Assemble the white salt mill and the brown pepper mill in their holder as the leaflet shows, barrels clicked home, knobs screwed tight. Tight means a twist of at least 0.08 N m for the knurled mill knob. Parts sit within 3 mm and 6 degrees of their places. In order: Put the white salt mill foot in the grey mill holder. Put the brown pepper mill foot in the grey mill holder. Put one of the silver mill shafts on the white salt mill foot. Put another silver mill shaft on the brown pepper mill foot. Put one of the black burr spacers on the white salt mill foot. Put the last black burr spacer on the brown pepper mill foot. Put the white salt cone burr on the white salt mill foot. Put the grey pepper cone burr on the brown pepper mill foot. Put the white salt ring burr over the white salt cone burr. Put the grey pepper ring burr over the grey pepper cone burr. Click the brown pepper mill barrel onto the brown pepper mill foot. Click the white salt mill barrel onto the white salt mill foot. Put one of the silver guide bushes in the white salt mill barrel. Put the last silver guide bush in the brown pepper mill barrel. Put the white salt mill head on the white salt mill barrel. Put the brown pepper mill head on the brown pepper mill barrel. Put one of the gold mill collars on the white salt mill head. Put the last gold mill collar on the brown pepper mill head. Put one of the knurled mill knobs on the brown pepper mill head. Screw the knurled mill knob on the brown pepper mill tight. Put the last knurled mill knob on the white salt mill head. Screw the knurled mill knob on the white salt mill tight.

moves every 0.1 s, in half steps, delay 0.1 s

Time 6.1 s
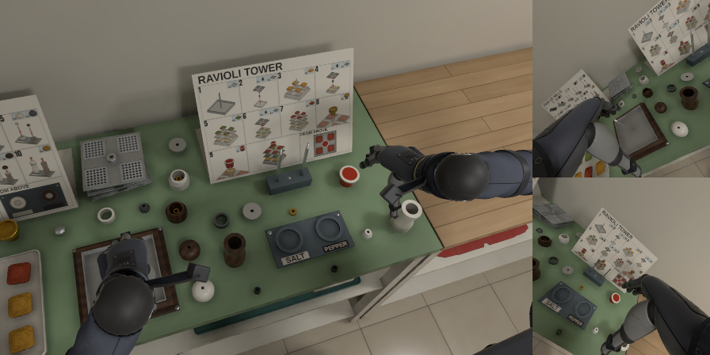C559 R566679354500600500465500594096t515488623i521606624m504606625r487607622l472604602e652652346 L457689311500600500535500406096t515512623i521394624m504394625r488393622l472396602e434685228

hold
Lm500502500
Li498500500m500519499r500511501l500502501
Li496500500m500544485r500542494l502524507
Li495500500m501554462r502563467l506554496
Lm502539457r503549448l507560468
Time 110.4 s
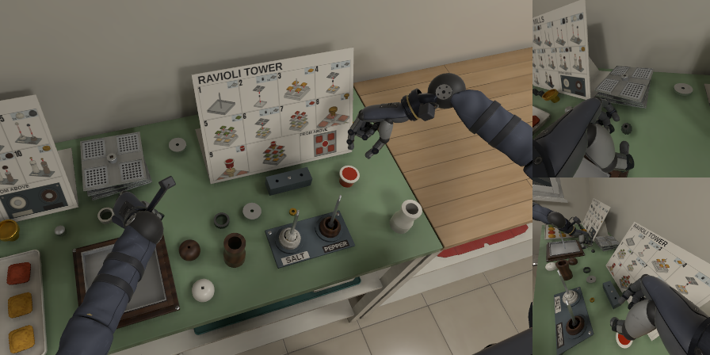C559 R568703394478589461413500549016t515525624i515569626m506543574r490540566l479539559e656665346 L439743370520591537588500452024t517480606i517426608m506456574r491460566l479461560e439680263

L482508500500486500500
hold
hold
L500498500
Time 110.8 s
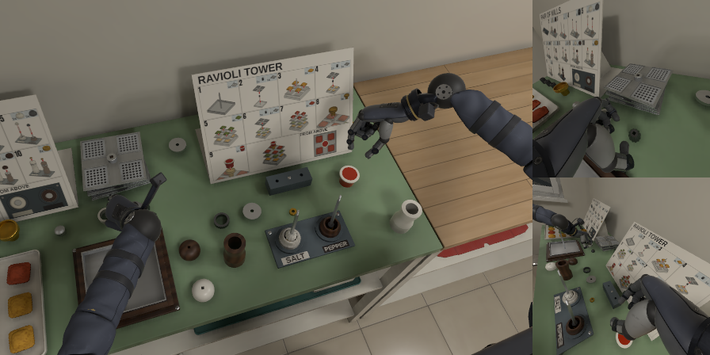C559 R568703394478589461413500549016t515525624i515569626m506543574r490540566l479539559e656665346 L434745371516591539593500463024t517480606i517426608m506456574r491460566l479461560e440681265

L500500503
L502510509
L507522515
L508528519
L508530519
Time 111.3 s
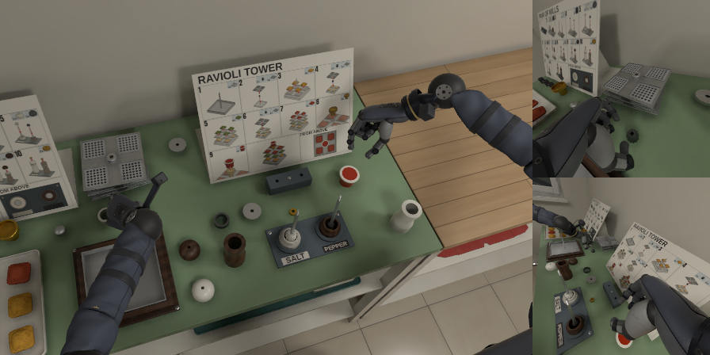C559 R568703394478589461413500549016t515525624i515569626m506543574r490540566l479539559e656665346 L435747373516591539593500463024t517480606i517426608m506456574r491460566l479461560e442682267

L507528515
L505524509
L503520503
L500516500
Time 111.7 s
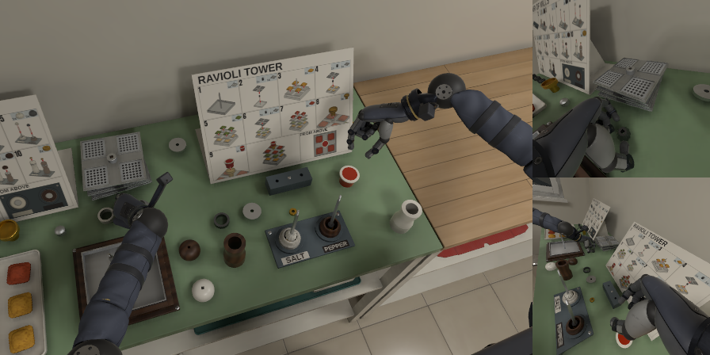C559 R568703394478589461413500549016t515525624i515569626m506543574r490540566l479539559e656665346 L436753376516591539593500463024t517480606i517426608m506456574r491460566l479461560e444686271

hold
L500502500
hold
hold
Lt500497500i500504500
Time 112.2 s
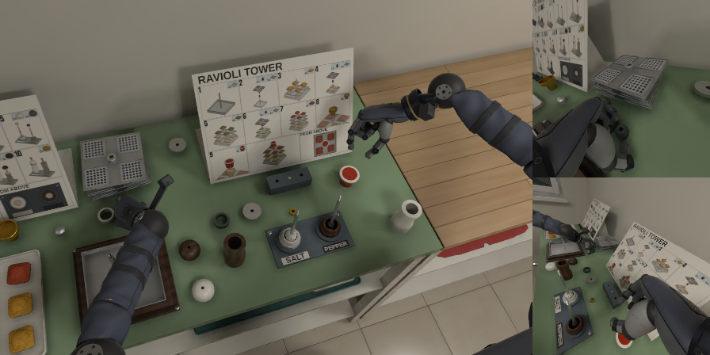C559 R568703394478589461413500549016t515525624i515569626m506543574r490540566l479539559e656665346 L436755376516591539593500463024t517480606i517426608m506456574r491460566l479461560e445687271

Lt500496500i500505500
Li500505500
Lt501497500i501505500
Lt501497500i501505500
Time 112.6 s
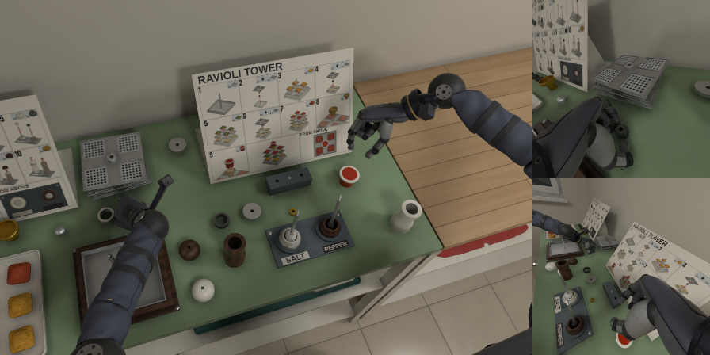C559 R568703394478589461413500549016t515525624i515569626m506543574r490540566l479539559e656665346 L436755376516591539593500463018t517477606i517431608m506456574r491460566l479461560e445687271

Li501505500
Lt500497500i500505500
Lt500500499i500501499r500500499
Lt500498499i501503498m500500498r500500497l501499498
Li501503498m500500497
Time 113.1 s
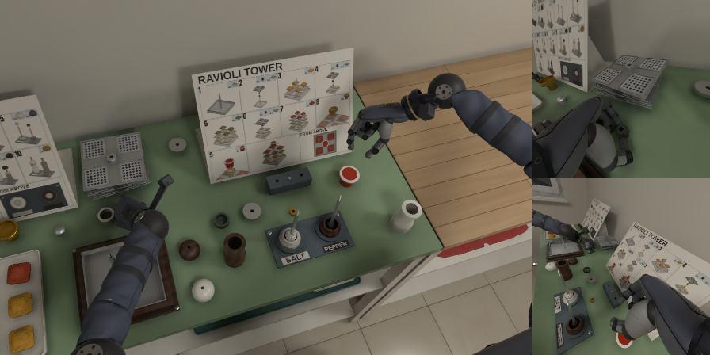C559 R568703394478589461413500549016t515525624i515569626m506543574r490540566l479539559e656665346 L436755376516591539593500463014t517475607i518435608m506456574r491460566l479461560e445687271

L500498500t500496499i500504498m500500497r500500497l501500497
L500486500i500505499m500500497r500500497l500500497
L503472500m500500497
L514458501500504500500i501505498m500500497r499500497l500500498e492474496
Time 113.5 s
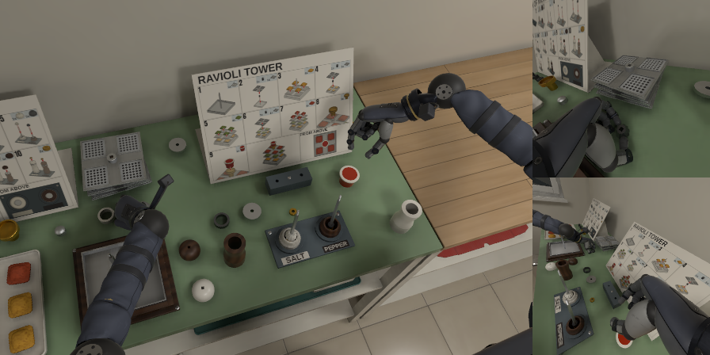C559 R568703394478589461413500549016t515525624i515569626m506543574r490540566l479539559e656665346 L436754376516591539593500463012t518473607i517435608m506456570r491460562l479461556e445687271

L528448503500508500500m500500497r499500497l500499498
L548444507500512500500
L566442511500516500500m500500497r500499498l500499498
L577436515500520500500
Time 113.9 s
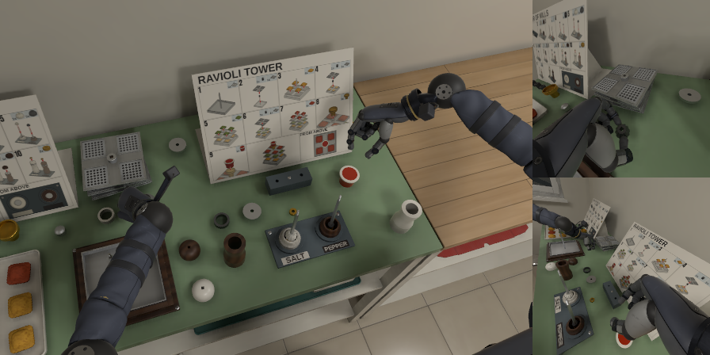C559 R568703394478589461413500549016t515525624i515569626m506543574r490540566l479539559e656665346 L442744377518591538591500458012t518473607i518435608m506456567r490460559l478460554e443682270

L582432515500520500500e502466512
L587430514500520500500m500499499r500498499
L587430514500522500500
L585432513500522500500
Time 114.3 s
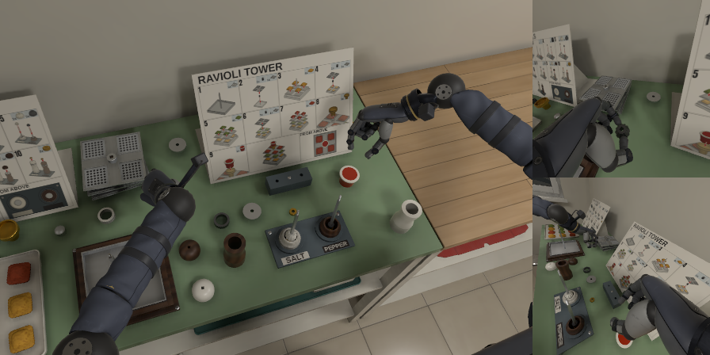C559 R568703394478589460413500549016t515525624i515569626m506543574r490540566l479539559e656665346 L460729380523591536584501445012t518473607i518435608m506456564r490459557l478459552e444675273

L584430514499522498500
L585432513499522498500
L587434511500522500500e518466529
Re500498500 L593442506500522500500e521466529
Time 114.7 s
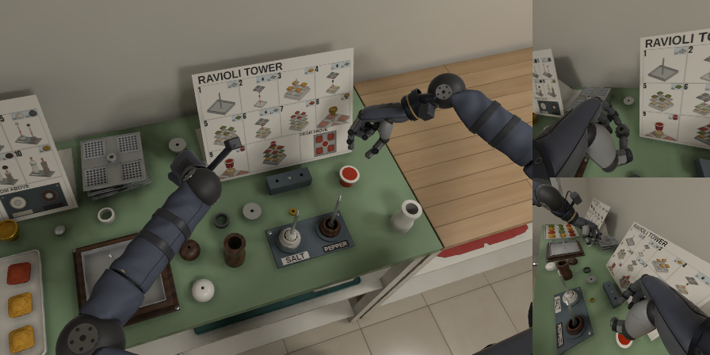C559 R568703394478589461413500549016t515525624i515569626m506543574r490540566l479539559e656665346 L479715383529591531574500432013t518473607i518435608m506455564r490458557l478459552e447670278

L597452498500524500500e523476531
Re500506500 L601470487500524500500e520484525
L604482479500522500500
L604498469499522498500
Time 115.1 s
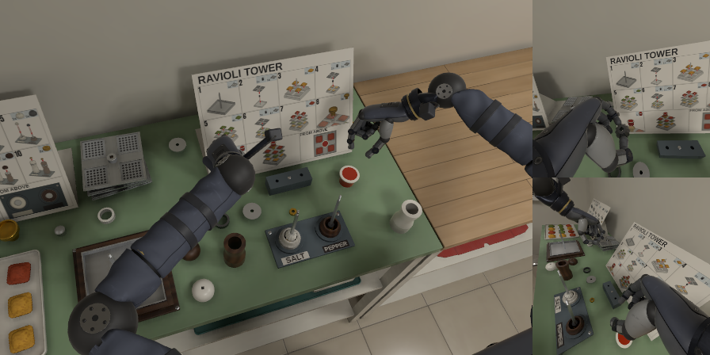C559 R568703394477589461413500549016t515525624i515569626m506543574r490540566l479539559e656664346 L500704382533591526561501421013t518473607i518435608m506455564r490458557l478459552e451664284

L604502466500522500500
L603510462500520500500e523502525
L602512460499520498500e527498527
L596512463499520498500
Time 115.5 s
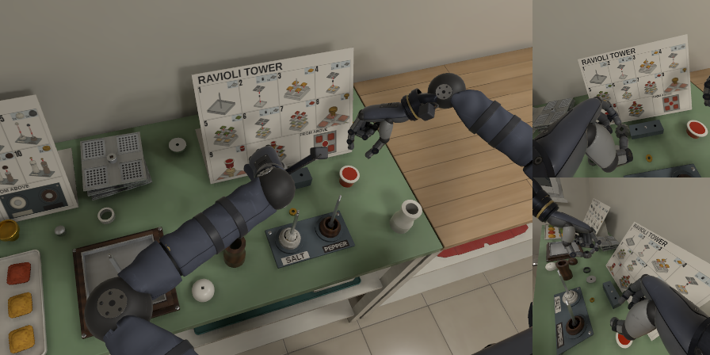C559 R568703394478589461413500549016t515525624i515569626m506543574r490540566l479539559e656665346 L523705375536591520548501412013t518473607i518435608m506455564r490458557l478459552e456664290

L587510467500520500500
L574506473500516500500
L562508478500512500500
L549506481502510499500
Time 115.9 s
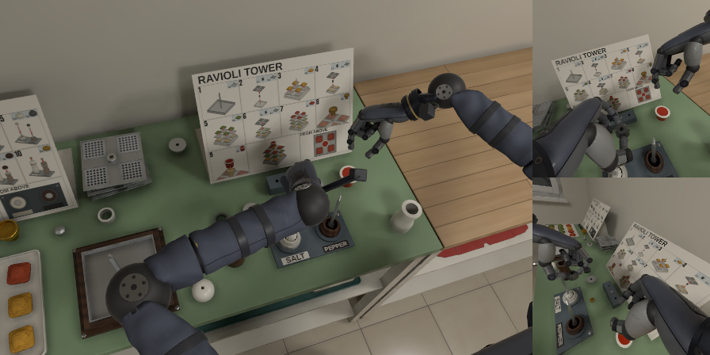C559 R568703394478589461413500549016t515525624i515569626m506543574r490540566l479539559e656666346 L542707368539591515535500406013t518473607i518435608m506455564r490458557l478459552e462665295

L535504486499508498500
L518502493499504498500
hold
hold
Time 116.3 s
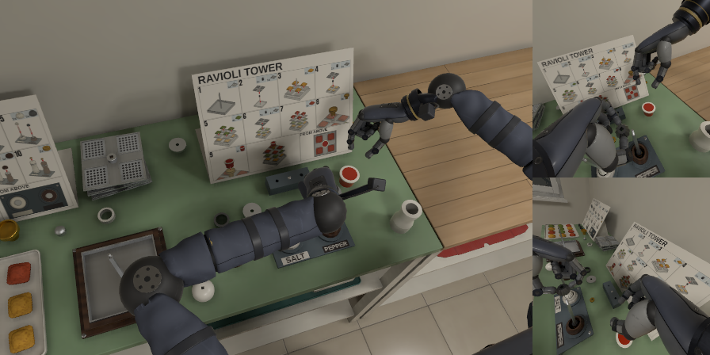C559 R568703394478589461413500549016t515525624i515569626m506543574r490540566l479539559e656666346 L550708365540591512530500405013t518473607i518435608m506455564r490458557l478459552e466666298

hold
hold
L509500505497502497500
L519502510493504495500
